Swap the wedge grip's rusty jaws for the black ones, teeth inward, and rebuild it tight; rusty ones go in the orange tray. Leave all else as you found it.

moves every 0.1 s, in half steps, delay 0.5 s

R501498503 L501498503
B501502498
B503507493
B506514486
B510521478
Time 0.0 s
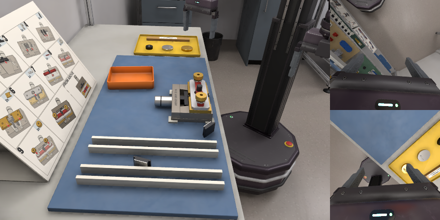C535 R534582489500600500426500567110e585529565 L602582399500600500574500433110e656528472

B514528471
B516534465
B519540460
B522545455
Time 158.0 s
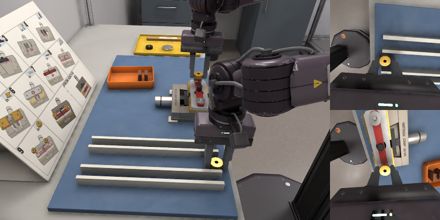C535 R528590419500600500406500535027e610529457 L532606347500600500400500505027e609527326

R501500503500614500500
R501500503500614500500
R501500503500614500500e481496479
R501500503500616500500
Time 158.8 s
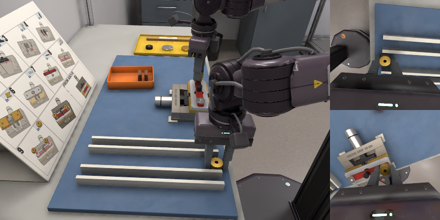C535 R528590419500600500544500590027e609529455 L532606347500600500400500505027e609527326

R501500503500614500500e495498496
R501500503500614500500e496498498
R501500503500616500500e496498498
R501500503500604500500e497500501
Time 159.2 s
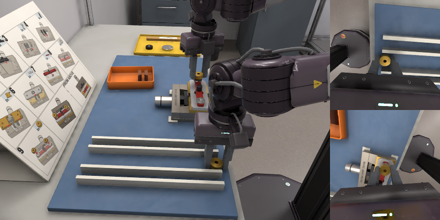C535 R528590419500600500598500521027e605528449 L532606347500600500400500505027e609527326

R501500503500580500500
R501498503500550500511e497498497
R501498503500522500500
hold
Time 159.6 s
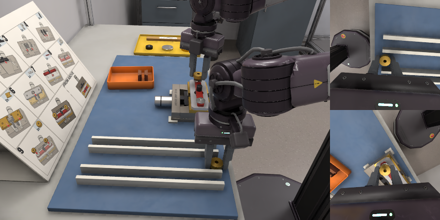C535 R528590419500600500570500429027e604528448 L532606347500600500400500505027e609527326

hold
hold
hold
R504500502
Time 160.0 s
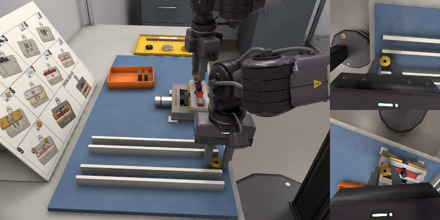C535 R528590419500600500535500406027e604527448 L532606347500600500400500505027e609527326

hold
hold
hold
R502498501500474500500
R502498501500444500500
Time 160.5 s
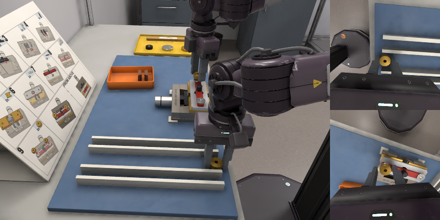C535 R528590419500600500536500407038e604528448 L532606347500600500400500505027e609527326

R503498503500416500500
R503498503500396500500
R502500501498386499500
R501500503498386499500
R502498501499386502500
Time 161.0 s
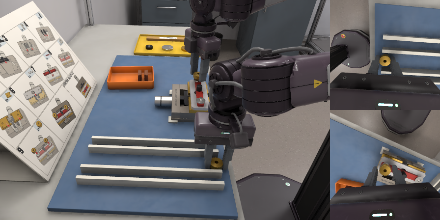C535 R528590419500600501549500413038e605528449 L532606347500600500400500505027e609527326

R504498502500386500500
R503498503498386499500
R502498501498386499500
R502500501500386500500
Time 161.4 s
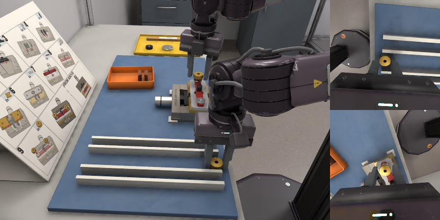C535 R528590419500600501599500486038e608529454 L532606347500600500400500505027e609527326

R501500503500386500500
R501500503500386500500
R504498502500384500500
R504498502498384499500
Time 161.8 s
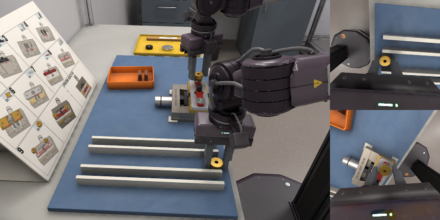C535 R528590419500600500573500568038e610529456 L532606347500600500400500505027e609527326

R502498501498386499500
R502500501500386500500
R501498503500386500500
R501498503500386500500
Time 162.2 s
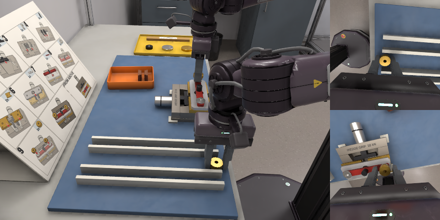C535 R528590419500600501492499600038e610529458 L532606347500600500400500505027e609527326

R502498501500386500500e466494499
R502500501500386500500
R502500501500386500500
R504498502501386498500
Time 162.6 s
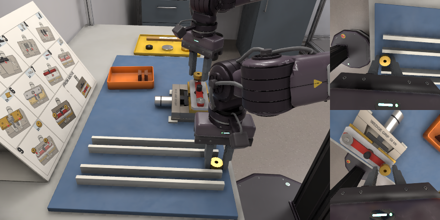C535 R528590420500600500417500556038e607529457 L532606347500600500400500505027e609527326

R504498502501386498500e478494500
R502498501500386500500e492498499
R504498502498386499500e496500500
R502498501500386500500e496498498
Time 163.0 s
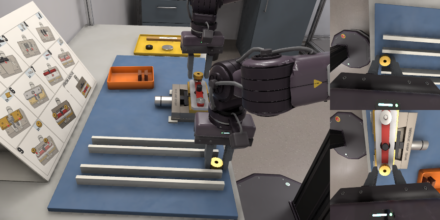C535 R528590419499600500404500471038e600528459 L532606347500600500400500505027e609527326

R502500501500388500500e496498500
R501500503500408500500e497500501
R501498503500434500462e500500500
R504498502500464500500
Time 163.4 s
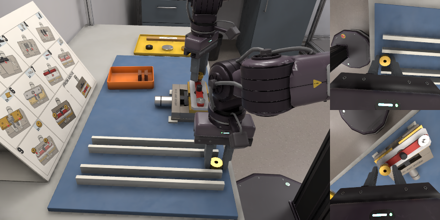C535 R528590419500600500462500407038e597527459 L532606347500600500400500505027e610527326

hold
hold
hold
hold
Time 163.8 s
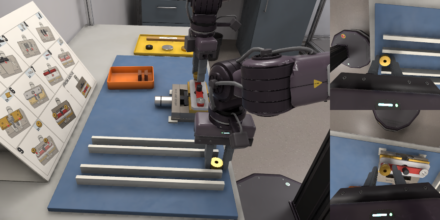C535 R528590419500600501531501405038e598527459 L532606347500600500400500505027e610527326

R501498503499504502500
R501498503499526502500
R501498503500552500500
R501498503500582500500
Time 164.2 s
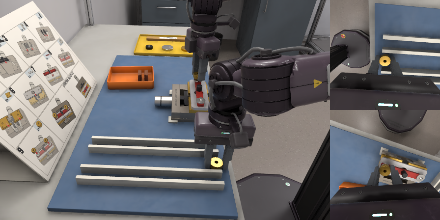C535 R528590419500600501535501406027e598527459 L532606347500600500400500505027e610527326

R501498503499606502500
R501498503499614502500
R501498503500614500500
R501498503500614500500
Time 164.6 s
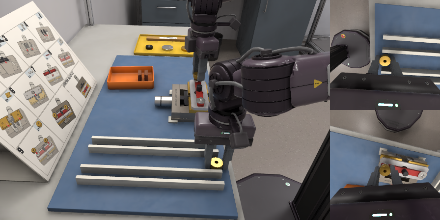C535 R528590419500600501516501401027e599527458 L532606347500600500400500505027e610527326

R501498503500614500500
R501498503500616500500
R501498503500616500500
R501498503500614500500
